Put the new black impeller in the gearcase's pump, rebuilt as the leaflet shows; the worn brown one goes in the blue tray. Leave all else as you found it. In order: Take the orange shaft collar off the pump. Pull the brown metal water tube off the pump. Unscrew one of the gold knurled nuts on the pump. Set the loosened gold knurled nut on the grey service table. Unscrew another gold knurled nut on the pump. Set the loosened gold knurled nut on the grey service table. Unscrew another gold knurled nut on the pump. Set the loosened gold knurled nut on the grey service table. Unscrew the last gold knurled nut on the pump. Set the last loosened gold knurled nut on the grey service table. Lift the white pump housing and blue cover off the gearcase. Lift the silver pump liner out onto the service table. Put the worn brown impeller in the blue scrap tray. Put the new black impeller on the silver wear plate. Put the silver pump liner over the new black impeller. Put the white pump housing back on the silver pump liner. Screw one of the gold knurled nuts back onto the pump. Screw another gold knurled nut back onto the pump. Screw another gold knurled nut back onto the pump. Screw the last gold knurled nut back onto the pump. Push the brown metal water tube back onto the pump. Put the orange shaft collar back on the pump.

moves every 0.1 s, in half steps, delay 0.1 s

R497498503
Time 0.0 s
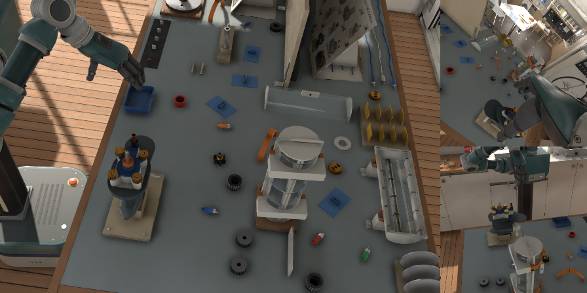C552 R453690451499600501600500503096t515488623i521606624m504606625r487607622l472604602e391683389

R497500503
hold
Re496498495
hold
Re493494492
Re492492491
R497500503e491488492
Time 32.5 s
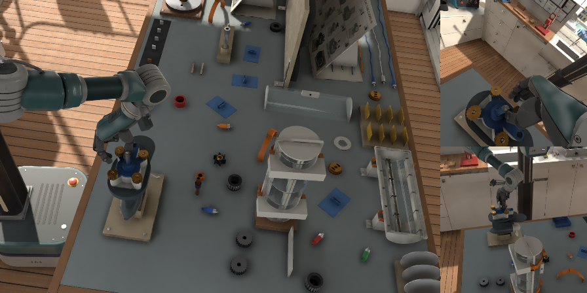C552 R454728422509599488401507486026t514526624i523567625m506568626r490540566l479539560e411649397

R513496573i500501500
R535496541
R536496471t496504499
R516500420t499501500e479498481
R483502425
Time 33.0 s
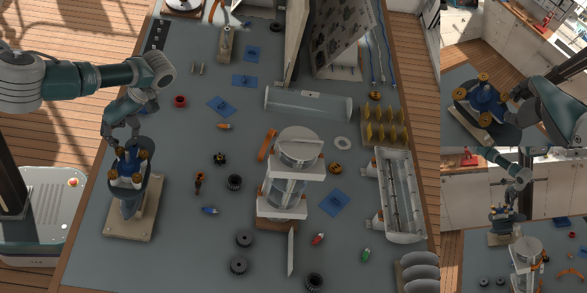C552 R458727432508599487401506485029t515526625i522572626m506567625r490540566l479539560e418649402

R460502469i501493499
R461500537i500498500
R479496579
R513496573i500501500
R535496541t489508498
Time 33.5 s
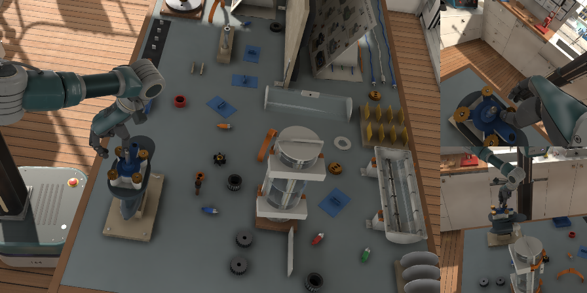C552 R453728428509599487401507486034t526519626i524567625m506567625r490540566l479540560e413649398

R538498470t497504499
R517500419
R481502424
R460502469i500493499e465496472
R461500537i500498500e495492497
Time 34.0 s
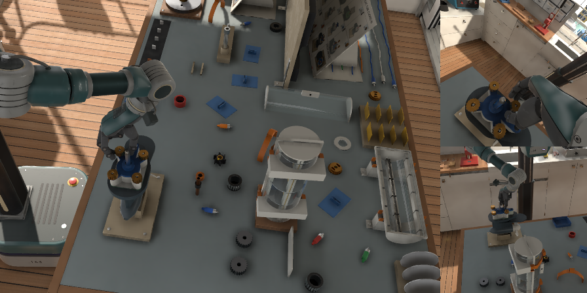C552 R457728423508599487401507486028t515527624i524569625m506569626r490540566l479540560e413650398

R480496581t501500500
R513496573i500501500
R535496541
R535498470t496504499
R516500417t499501500
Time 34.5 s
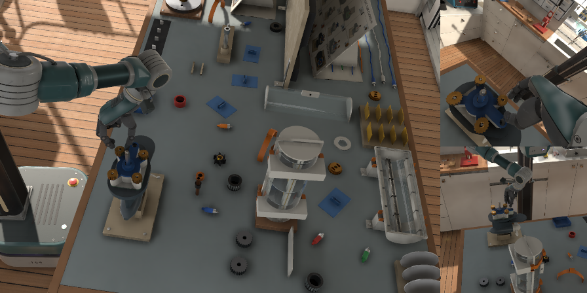C552 R457728434508599487401506485027t516525625i524567625m506567625r490540566l479540560e418649402

R483500425
R461502470i500494499
R461502537i500498500e493494495
R479498579
R513496573
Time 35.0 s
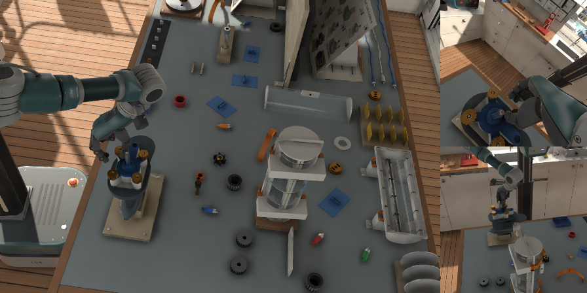C552 R453728424509599487401507486028t519525625i524567625m506567625r490540566l479540560e412649397

R534496539t493508499
R536496469t497504499
R517498419t499501500i500501500
R483502425i501496499
R460504469i500494499
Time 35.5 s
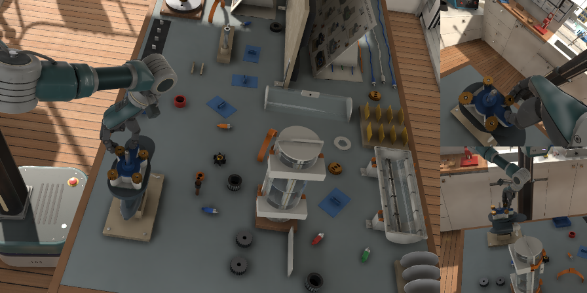C552 R458727427508599487401506485030t515527624i523572626m506571626r490540566l479540560e416649400

R461500537i500498500e495494497
R479496579
R513496573i500501500
R535496541t489509498
R535496470t497504499
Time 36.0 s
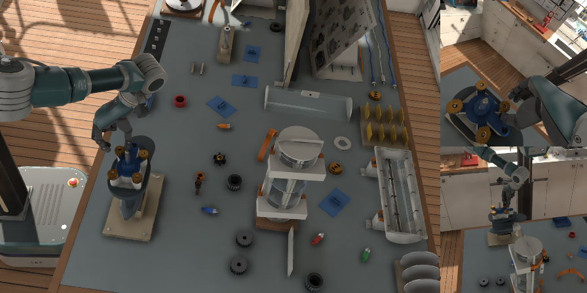C552 R454728432509599487401507485030t517523625i524567625m506567625r490540566l479540560e416648400

R517498419
R483502425i501495500
R461504470i501494499
R461500537i500498500e493494495
R479496579t501500500e523490520
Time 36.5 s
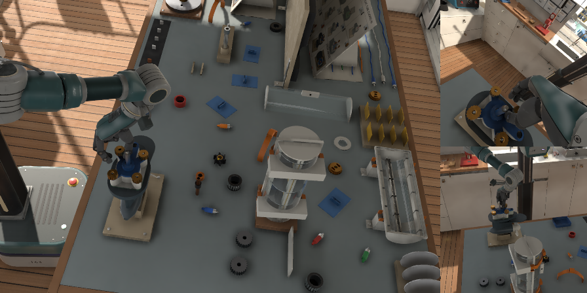C552 R454728422509599488401507486026t514527624i524567626m506568626r490540566l479540560e411650396

R513496573i500501500
R535496541t493508499
R535496470t497504499
R516500417
R484500424t498500500
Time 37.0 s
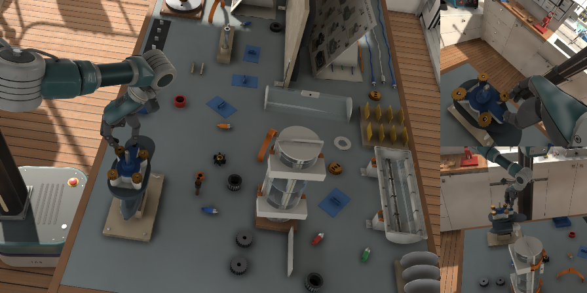C552 R458727432508599487401506485029t517526624i523572626m506567625r490540566l479540560e418649402

R461502470i500494499
R459502538i500498500
R479498579e521492519
R513496573
R536496538t490509499
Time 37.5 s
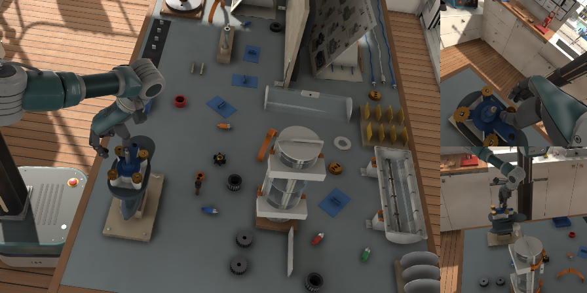C552 R453728428509599487401507486034t525518626i524567625m506567625r490540566l479540560e413649398

R536498469t497504499
R516500420t500501500i500501500
R483500425i501495499
R461502473i500495499
R460500540
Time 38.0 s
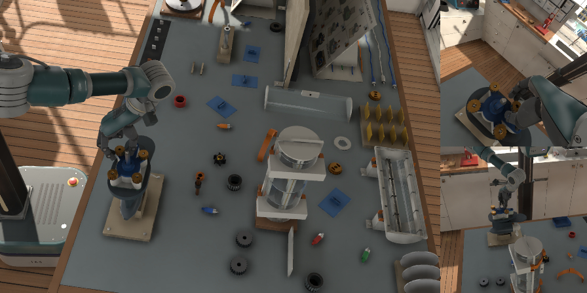C552 R457727423508599487401507486027t515526625i524568626m506569626r490540566l479540560e413649398

R475498578e519494515
R486498566e520492517
Rt493510498
Rt498504499
Rt500501500
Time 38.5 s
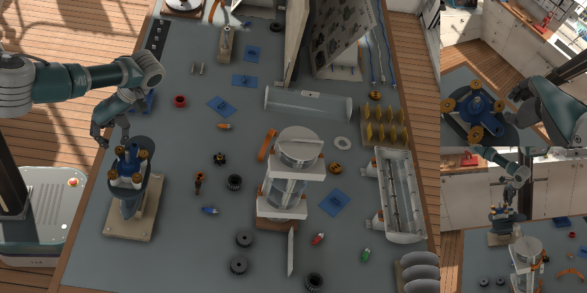C552 R451727433509599486401507485027t515526625i524567625m506567625r490540566l479540560e415648399

R500500500
hold
R501498507
R500500506
R498500504
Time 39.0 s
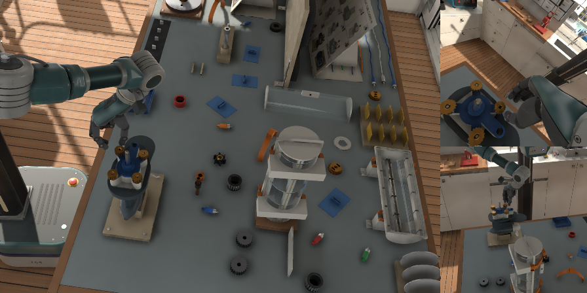C552 R451727433509599487401507485026t515527625i524567625m506567625r490540566l479540560e415648399

hold
R498498501
hold
R512498505
R537498513
R545498490
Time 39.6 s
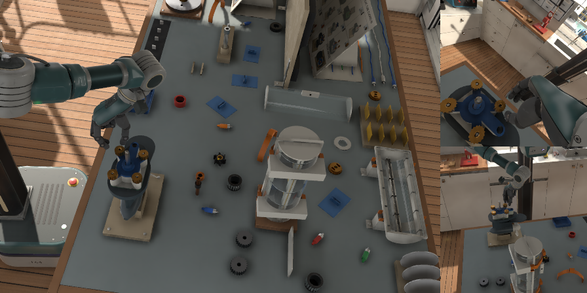C552 R453727433509599487401507485026t515527625i524567625m506567625r490540566l479540560e416648400

R530498440
R498498422i500498500
R468502448i500489499
R457502505i500497500
R466498564i500500499
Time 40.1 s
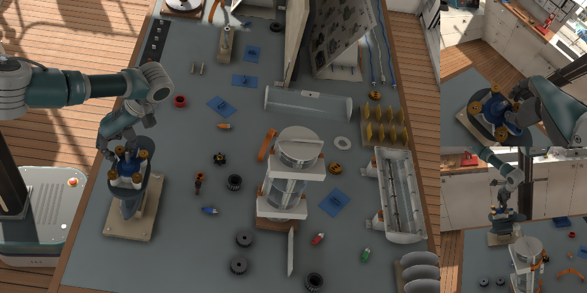C552 R456728422508599488401507486027t515526625i524567626m506568626r490540566l479540560e413649398

R496496578i500501500e532490528
R526498557t494507498
R541496499t498504499
R530500434
R499500419
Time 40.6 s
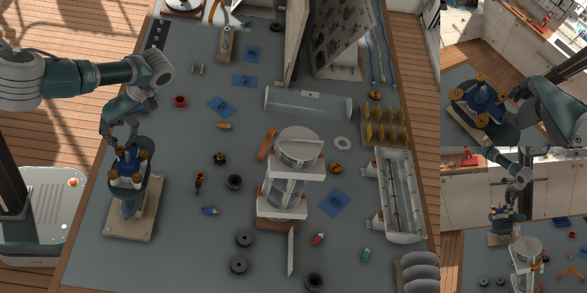C552 R458727434508599487401506485027t515526624i524568626m506567625r490540566l479540560e419648403

R468502448i500489498
R457502508i500497499
R467498566t501500500
R497496579
R526498557t494507499
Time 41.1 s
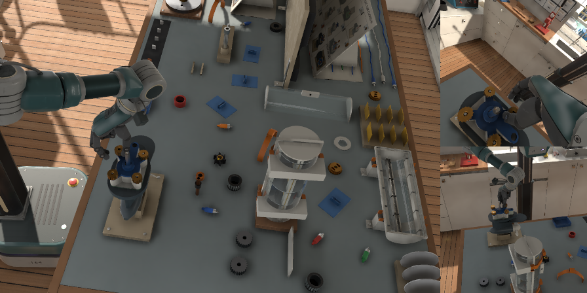C552 R453728427509599487401508486033t520520625i524566625m506567625r490540566l479540560e413649397

R540496500
R529498435e492496494
R507502428508500503500t501500500e481504482
R492508478522498513500t501500500e491514489
R487510519523498514500m500494498e503512500
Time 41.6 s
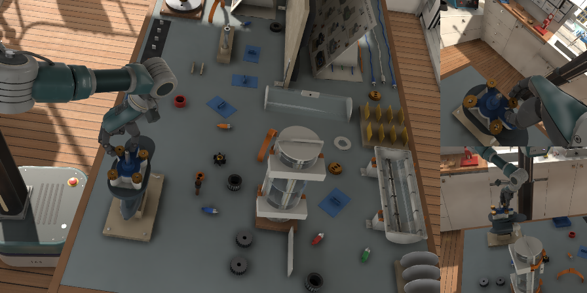C552 R458727425507599489401505486030t515526624i524569625m506573627r490540566l479540560e415649400

R491502523511500506500m500496499
R492496512503500500500m500498499
Rm500499500
hold
hold
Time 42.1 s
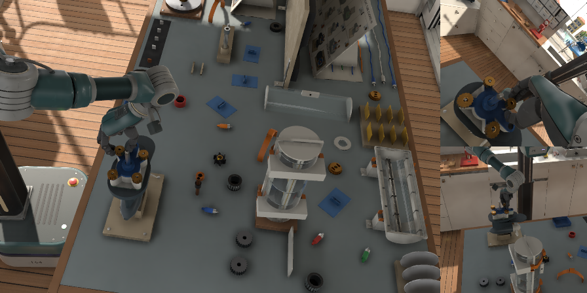C552 R456728428500600500401500485026t516526624i524567625m506566625r491540566l479540560e416650400

Rm500501500
R496500498
hold
hold
hold
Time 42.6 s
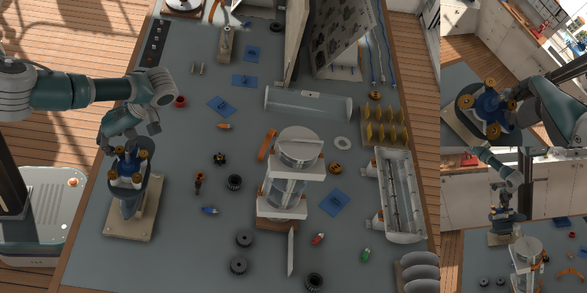C552 R456729427500600500401500485026t516526624i524567625m506567625r491540566l479540560e415650399

R497498503t499504500i500497500m500497500
Rt499505500i500496500m500495500
Rt500505500
Rt500499500i500501500m500495500
Rt501506498i499499499m500498499
Rt501513497i499495499m500496498r500500498l500500498
Rt501516495i499494498m499495497r500500497
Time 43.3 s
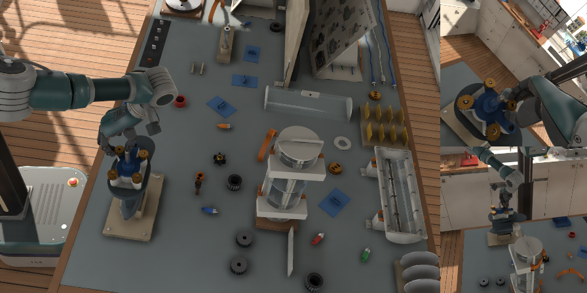C552 R456728427500600500401500485021t515529624i524565625m506564625r490540566l479540560e415650399

Rt501513497i499495499l501500497
Rr500500497
R496494501i499494499r500500497l501501498
R496492501t501513496l500500498
R497488503t501514496r500500497l500500498
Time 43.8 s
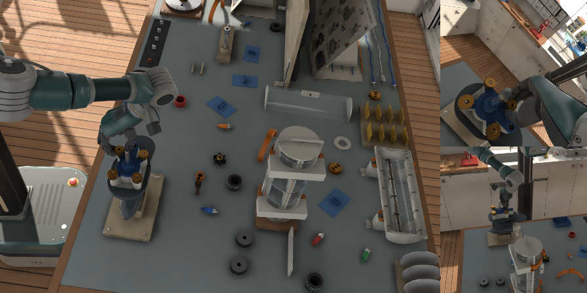C552 R456728427500600500401500485019t515530625i523564625m505563625r491540561l479540556e415650399

R497484503t501516495i499493498m501495498l500500498
R497486503500500500500t501517495i499492498m501494498r499500497l500501498
Ri499491497r499501498l500501498
Rl500501498
Rr500501499
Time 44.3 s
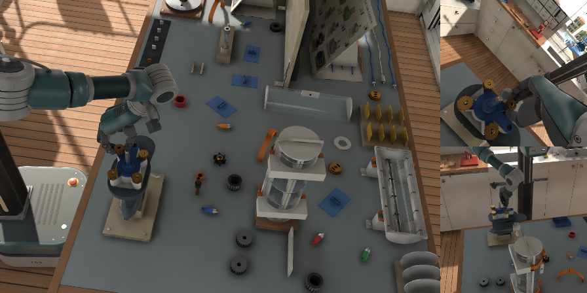C552 R456726427500600500401500485018t514531624i524564625m507563625r490540558l478541553e415650399

hold
Rt503516495r500501499l500501499
R497498503
hold
Rr500502499
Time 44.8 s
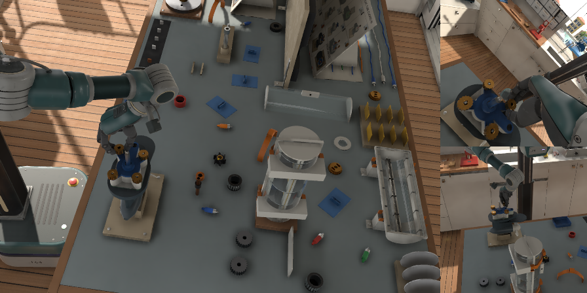C552 R456726427500600500401500485018t514531624i524564625m507563625r490541556l478542551e415650399

R497498503
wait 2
R497478505
R494452511500498500500
R486466536500488500500
R475510566500478500500
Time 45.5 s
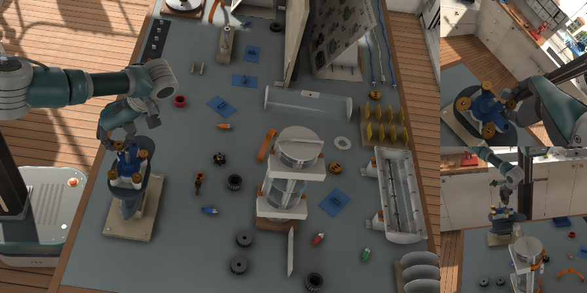C552 R456721428500600500401500485018t515531624i524564625m507563625r490543556l478542551e414648399

R471540586498472501500
R471548589500470500500
R473552582500468500500e543516540
R472560575500468500500e546518550
R476574563500468500500
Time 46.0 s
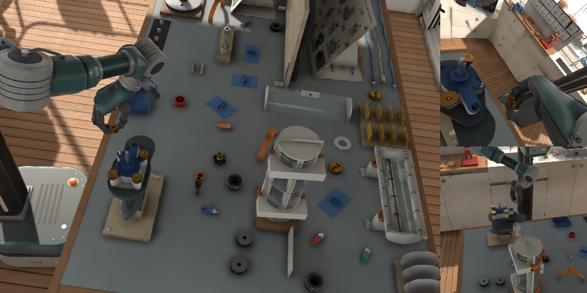C552 R449730448500600500408500460018t515531624i524564625m507563625r490543556l478542551e423650407

R479582552500468500500
R484588543500468500500
R488592535500468500500
R489594530500468500500
R489594530500470500500
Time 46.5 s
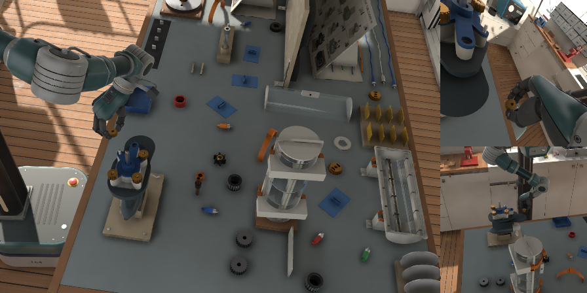C552 R444753462500600499424499435018t515531624i524564625m507563625r490543556l478542551e433661421

R490592525502474499500e518550548
R493590519502480499500e509558540
R495574512500488500500t504516495i498491497e496562520
R495554507500494500500e492552509
R497534500
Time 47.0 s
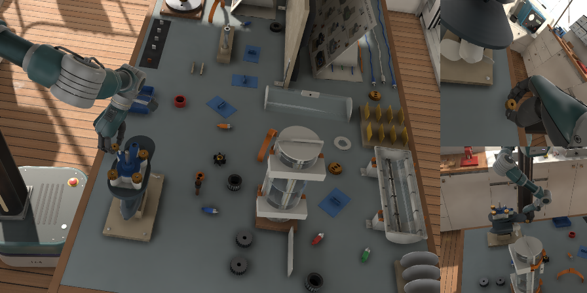C552 R442778468499600500439500420018t515531624i524564625m507563625r490543556l478542551e437677432

R498524501
R498512501
hold
Rt500515495i498489497
hold
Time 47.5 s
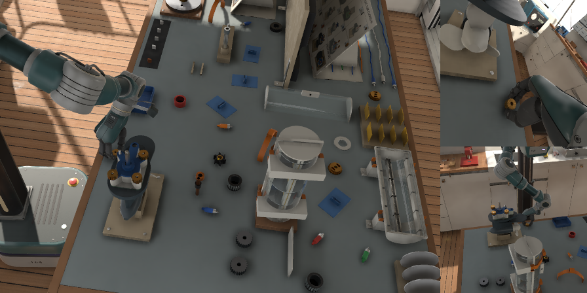C552 R442783468500600500440500420018t517531624i524565625m507563625r490543556l478542551e436682433

R498504501t500514496i498490497m499495498
Rt500506499i499496499m500498500
Rt501500500i501500500m501500500
Rt501499500i500501500m501501500
Rt500498500i500502500m500502500
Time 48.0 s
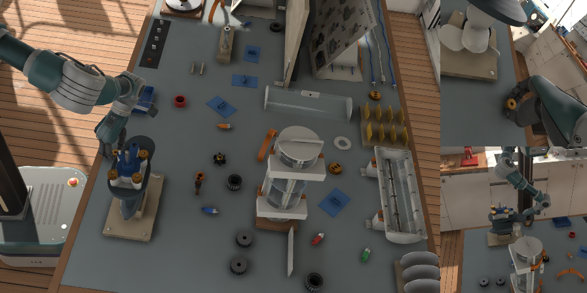C552 R442783468500600500440500420019t516531624i524566625m506563625r490543556l478542551e436682433

Rt500497500i500503500m500502500
Rt500495500i500504500m500504500
Rt499491500i500507500m500507500r500498504l501498503
Rt499490500i500508500m500508500l500499503
Rt498490501m499507501r500498507l500499504
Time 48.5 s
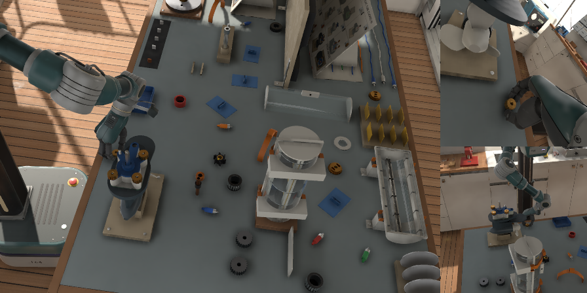C552 R442784468500600500440500420026t516528623i524569625m507567625r490543557l478542552e436682433

Ri500505501m499505501r500500504l500499502
R497502503t499497501i500500501m500501501r500499506l501498506
R497502503t500505500i500497500m500498500r500500503l501499504
R497482503t501513498i499494499m500494499r500500499l501500500
R497454503t501519496i499491498m500492498
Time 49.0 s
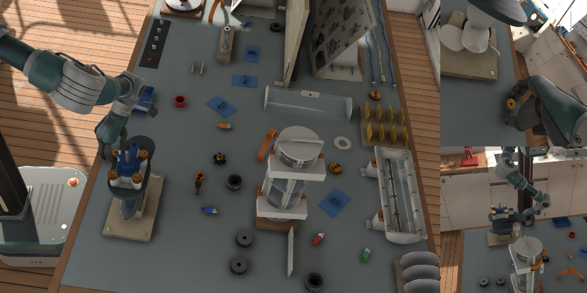C552 R442783468500600500440500420038t515521624i524574626m506573625r490540565l479539559e436682433

R501424492t499496500i500499500m500501500r500500501l500500501
R506406476500502500500t499490502m500504501l500500502
R512402465501502502500
R516402460l500500501
R517404459501500502500i500501500
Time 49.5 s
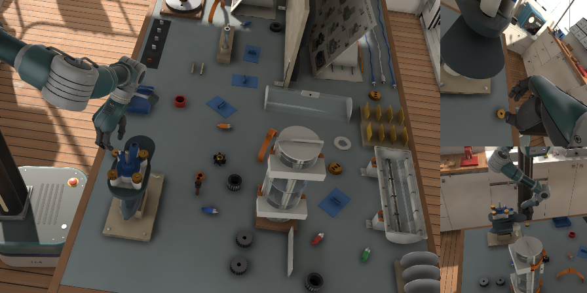C552 R444764463500600501440501420032t515524624i524570625m506571625r490541566l479539559e434669424

R517404459501500502500
R517404459
R517404459500500503500
R519404457e467448465
R519404457501500502500e465448469
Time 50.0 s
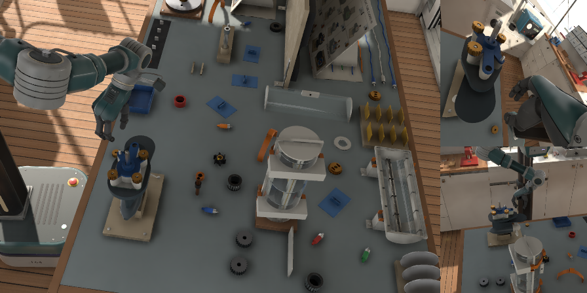C552 R449738451499600502440501420034t515522624i524571625m506571625r490541566l479539559e426654410

R517406456
R517406456501500502500
R521412448e466452479
R527424437501500502500e466454482
R534444423
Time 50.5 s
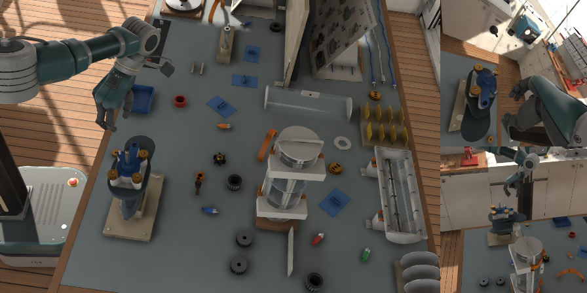C552 R455712438498600504440502420034t515522624i524571625m506571625r490541566l479539559e416641403

R537466412
R538488406500500503500
R538506406
R531538428500500500500
R517574459
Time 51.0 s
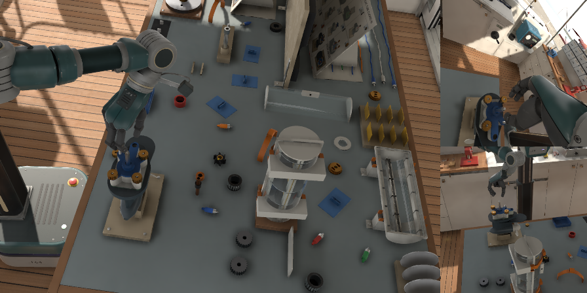C552 R466705414496600506440502420034t515522624i524571625m506571625r490541566l479539559e411639398

R507590483
R502586496
R498566501500500500500
R497544503
R497522503
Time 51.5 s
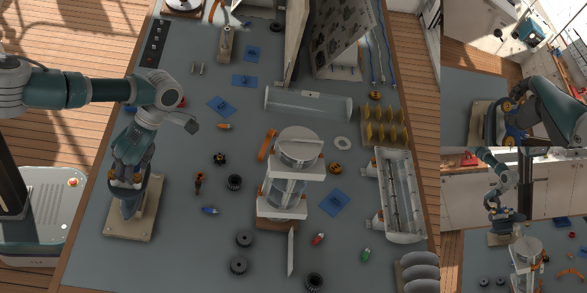C552 R469725408495600507440503420034t515522624i524571625m506571625r490541566l479539559e414648399

hold
hold
R510496494507498505500t500501500
R520494483512498508500
R510496472510500505500t500506499i500498500m500498500l500500499
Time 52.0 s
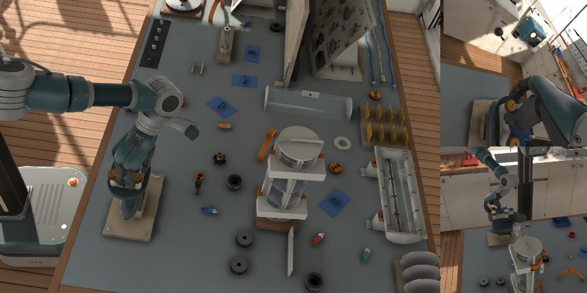C552 R470728407494599509440503420034t515523624i524571625m506571625r490541566l479539559e415649399

R491498474504500502500t500502500i500499500l500499500
R459498504t500502500m500499500
R440498541t501507498i500497499m500497499r500500499l500500499
R462500560t496516496i499494499m500494498r500500497l501500497
R501498552t494523495i499493499m500493498l501501497
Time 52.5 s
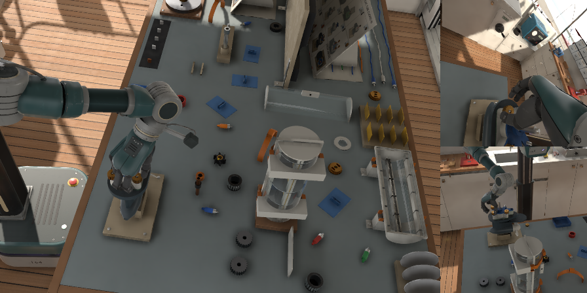C552 R466728406492599513441506420035t523519625i524570625m506569625r490541566l478539559e411649396

R550496509i499495499r500500497l501501497
R571500462t500507498i500495499m500496499r500500497l501501498
R542500448t498485504i501499501m500504503r500500502l500500503
R495506454t501483505i501499501r500500502l500500503
R448506495t500486503i501504501m501503502e460494466
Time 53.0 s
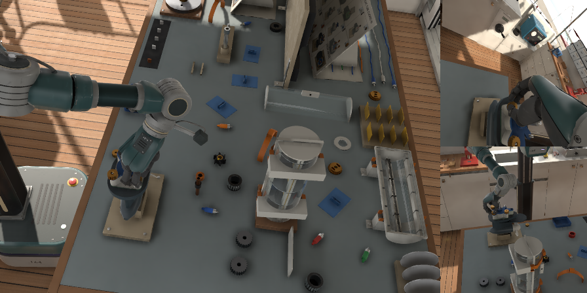C552 R473727406491599513440506420011t515539621i523563624m506565624r490541562l479540556e417651401

R431498539t500496501m501501500r500500502l500500502e462486472
R459494562e495494497
R500496555t493508499
R552496508t498503499r500499501
R571500460
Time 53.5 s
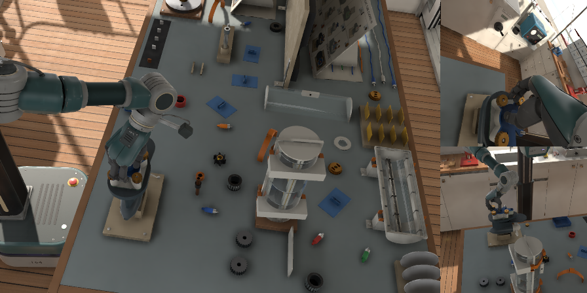C552 R465727412492599513441506420027t515525625i524567625m507567625r490541566l479539560e413649398

R539500447
R486500459i500497500
R439498497m499498499
R429496537
R460498558
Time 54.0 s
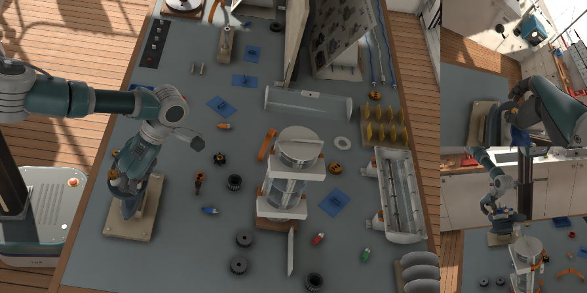C552 R469728404492599513441506420028t520524625i524567626m507568625r490540566l479539560e413650397

R503500553t493508499
R553498509t498503500
R571500462t500501500e547504539
R539500447i500496499
R487500458m501496499
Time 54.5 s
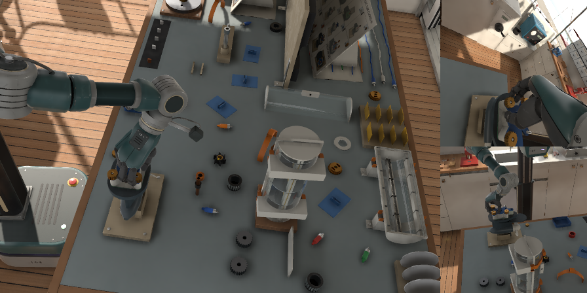C552 R472728408491599513440505420029t515526624i524569626m505571626r490540567l479539560e417650402

R441498496
R428496536
R460498558
R503500553t493508499
R553498509t498503499
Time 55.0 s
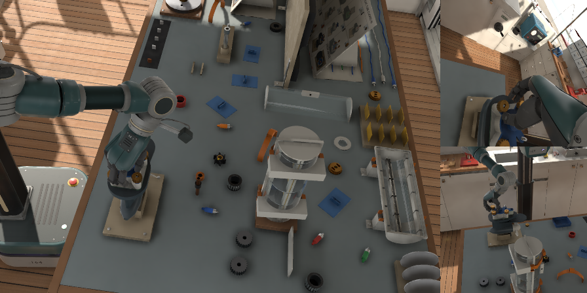C552 R464728409492599513441506420029t517524625i524567625m506567625r490540567l479539560e411649396

R571500462t499501500
R539500447
R487500458i500497499
R441498496i500499500m500498500
R429496537e462490472
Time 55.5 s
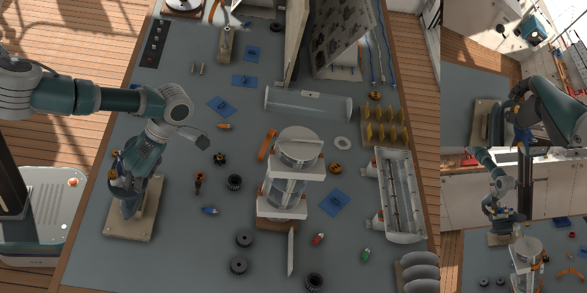C552 R473728403491599513441505420026t515526624i524567625m506568625r490540567l479539560e415650400

R460498558
R503498553
R553498509
R571500462
R539500447
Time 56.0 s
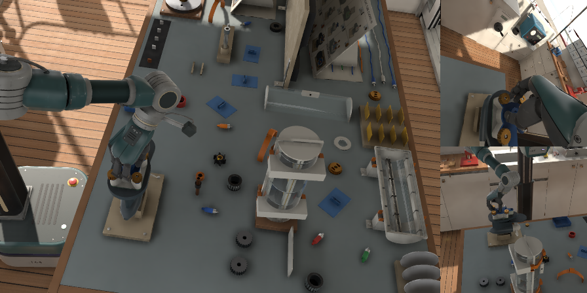C552 R468727411491599513440505420028t515526625i524571626m506567625r490540567l479539560e415649400

R487500458
R441498496
R428496536
R460498558
R503500553t493509499
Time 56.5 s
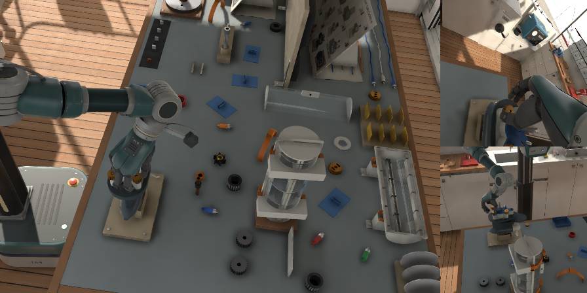C552 R466727407492599513441506420034t522518626i524567626m506567625r490540567l479539560e411649396

R553498509t498503499e547498539
R572500461
R539498447
R486498459t500499500
R441498496
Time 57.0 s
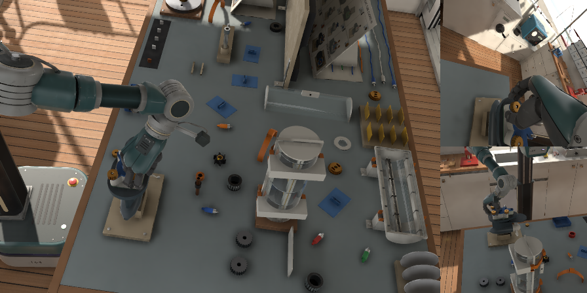C552 R474728405491599513440506420026t515527624i524568626m506569626r490540567l479539560e417650402

R429498537
R460500558
R505500551t493509499
R555498508t499503500
R571498462
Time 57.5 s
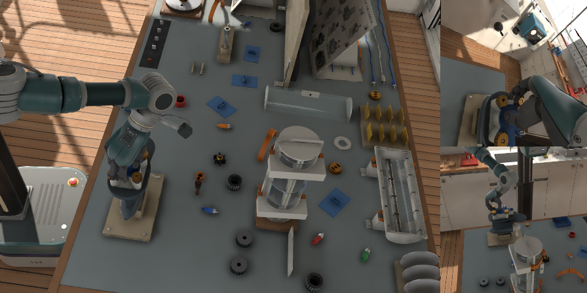C552 R465727412492599513441506420027t515526624i524567626m506567625r490540567l479539560e413649398

R539498447
R486500459
R441498496e456490464
R428496536
R459498559
